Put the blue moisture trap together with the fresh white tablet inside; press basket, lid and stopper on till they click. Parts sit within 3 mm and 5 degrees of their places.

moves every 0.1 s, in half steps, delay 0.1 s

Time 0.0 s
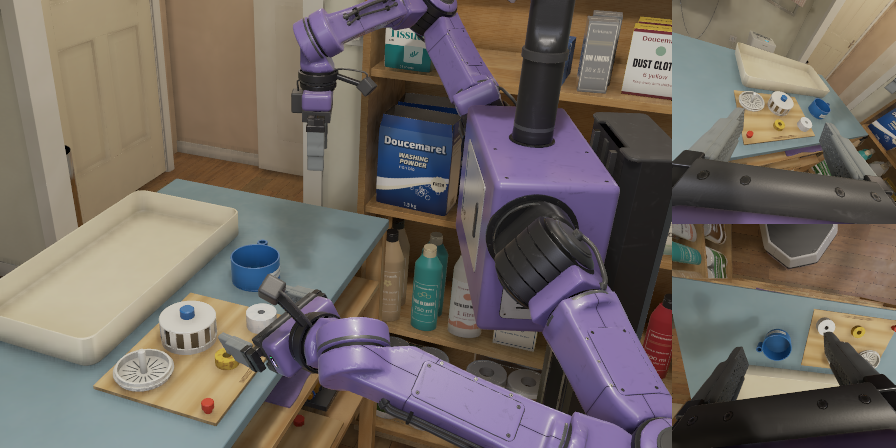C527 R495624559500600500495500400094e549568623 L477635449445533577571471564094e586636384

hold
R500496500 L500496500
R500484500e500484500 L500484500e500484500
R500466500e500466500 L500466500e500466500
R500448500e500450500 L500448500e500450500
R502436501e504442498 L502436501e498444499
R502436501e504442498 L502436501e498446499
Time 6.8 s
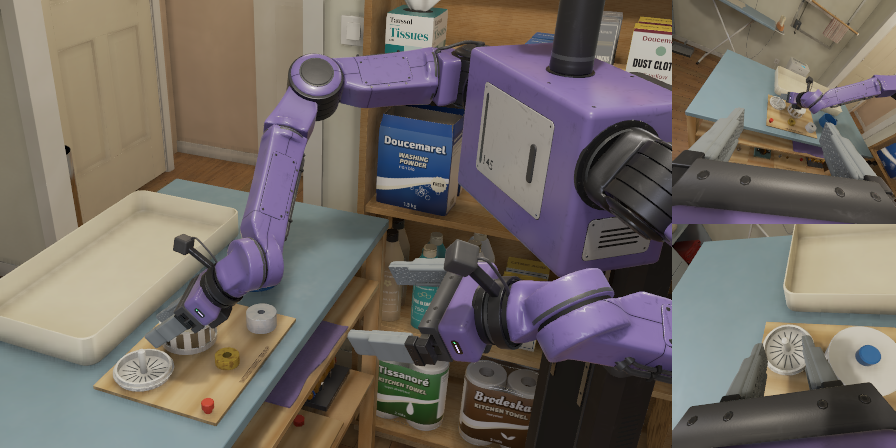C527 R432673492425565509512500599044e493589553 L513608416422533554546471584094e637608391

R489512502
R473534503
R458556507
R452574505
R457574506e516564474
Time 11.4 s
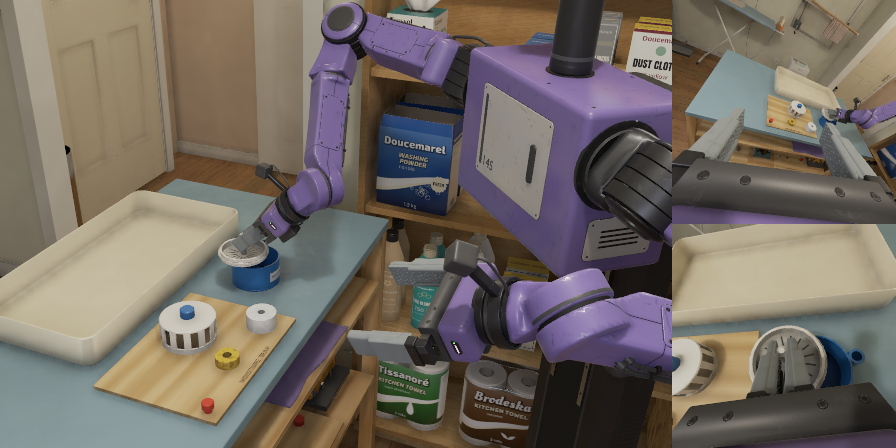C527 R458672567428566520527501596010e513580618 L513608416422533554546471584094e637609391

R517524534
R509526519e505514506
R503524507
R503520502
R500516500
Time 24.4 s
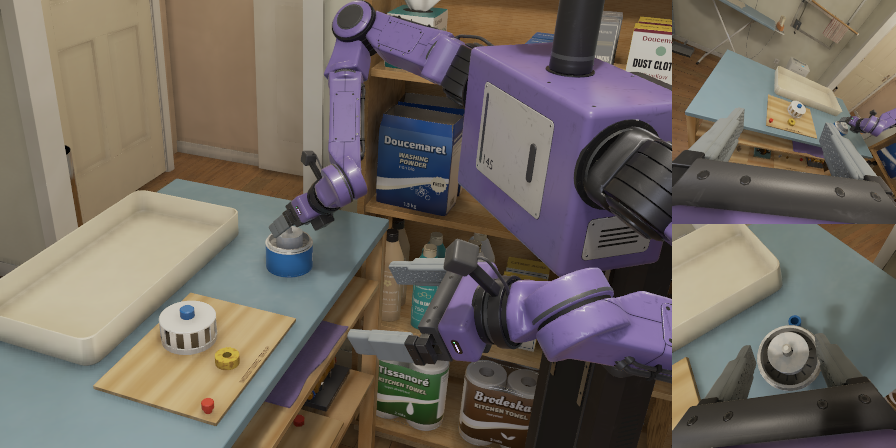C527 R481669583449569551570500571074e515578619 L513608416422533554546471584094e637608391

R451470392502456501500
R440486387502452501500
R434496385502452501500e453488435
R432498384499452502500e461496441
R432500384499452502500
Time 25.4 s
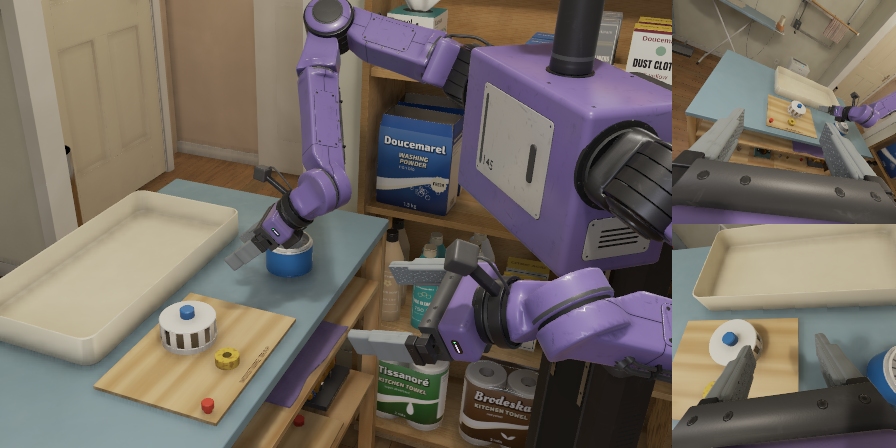C527 R456665537427567511514499599074e499573594 L513608416422533554546471584094e637608391

R446508403499460502500e484504457
R457508418499466502500e486508464
R471506448499478502500e492506477
hold
hold
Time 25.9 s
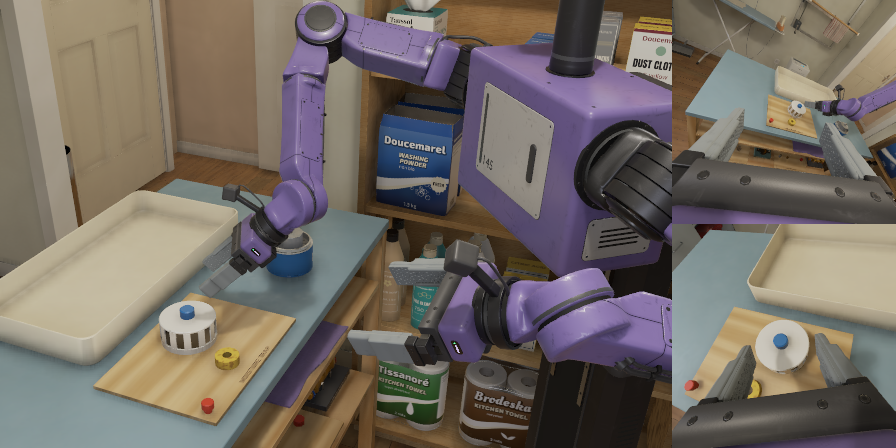C527 R447666520426567493490499599074e496574586 L513608416422533554546471584094e637608391

R500500500498498499500
hold
hold
hold
R480518498500500500480
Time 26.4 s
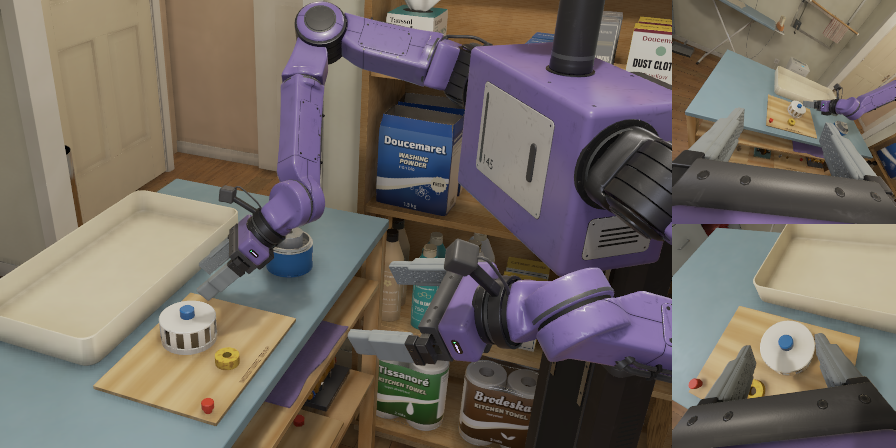C527 R447666520426567491488500599074e496574587 L513608416422533554546471584094e637608391

R462536495
R449558493
R451566493
R462562495500498500500
R475550497
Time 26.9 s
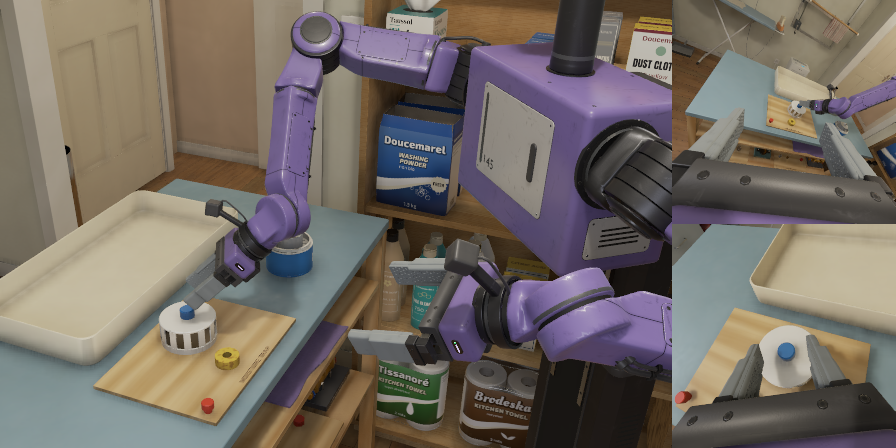C527 R439675518426567492488500599054e494580580 L513608416422533554546471584094e637608391

R488530499
hold
hold
hold
hold
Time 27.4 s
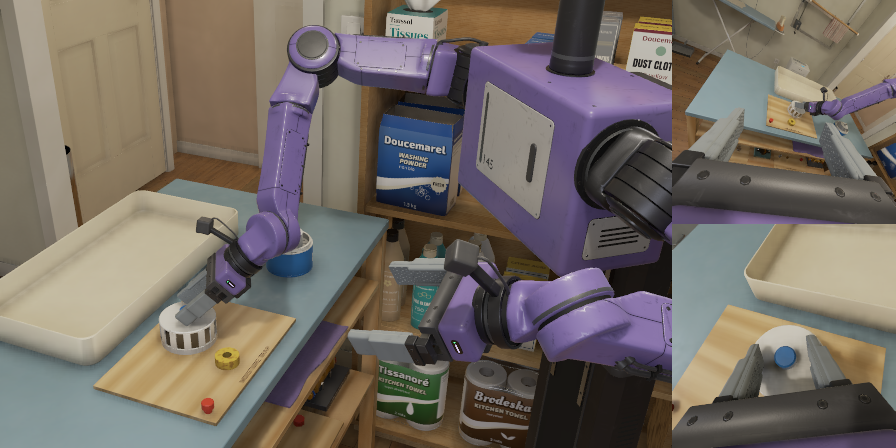C527 R436680518426567491488500599054e493583579 L513608416422533554546471584094e637608391

R500500500500500500460
R500500500500500500460
R500500500500500500467
hold
R500490500e501500508
R499474502
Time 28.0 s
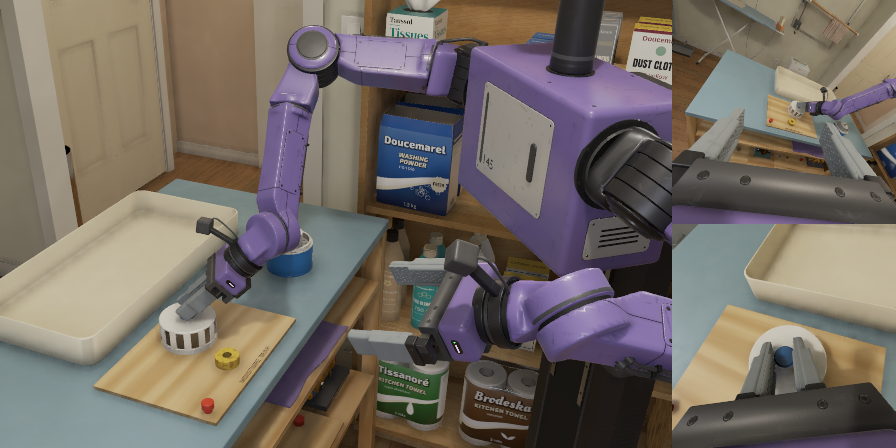C527 R437680518426567491488500599024e493583579 L513608416422533554546471584094e637608391

R499448504500508500500
R500422507500522500500
R506404516500534500500
R515398530500544500500e512442511
R528408551500548500500e515448520
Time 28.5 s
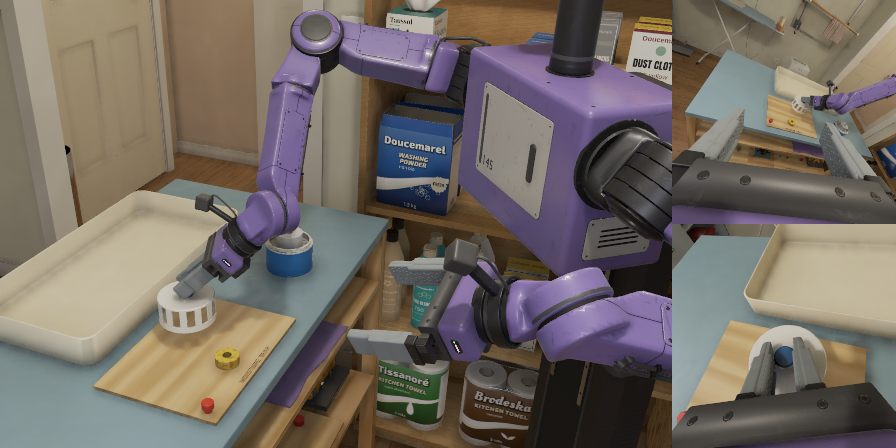C527 R437665521426567502503500600024e495574581 L513608416422533554546471584094e637608391

R540424572500550500500e516458529
R550446589500552500500
R557468599501552498500
R561484604501552498500
R563492605503552500500e515482530
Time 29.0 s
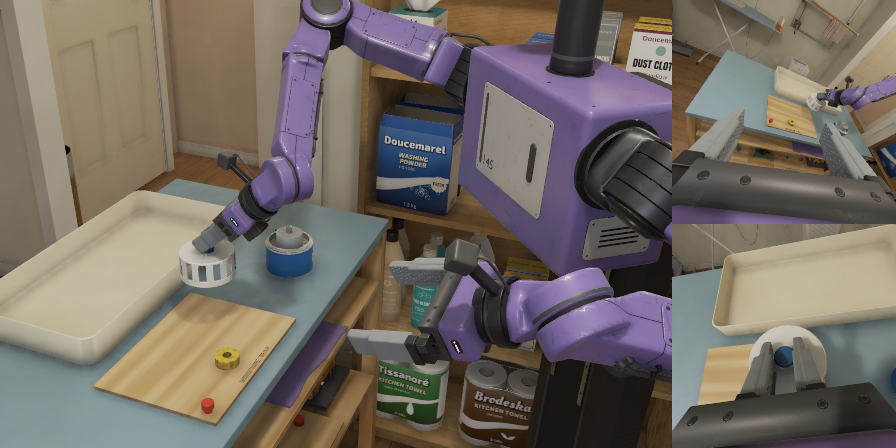C527 R447654538431567527537501593024e498566588 L513608416422533554546471584094e637608391

R564494606503552500500
R564496606503552500500
R566496605500552500500
R567496606500552500500e522488538
R567496603502550501500
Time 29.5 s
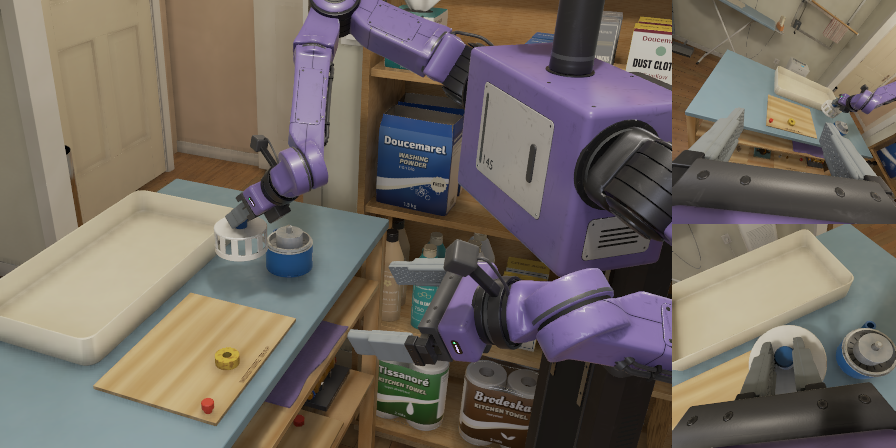C527 R460653559445568549567501574024e503562595 L513608416422533554546471584094e637608391

R565496599503544500500
R557496589503534500500
R546496574501522498500
R532498552e526504543
R518500530
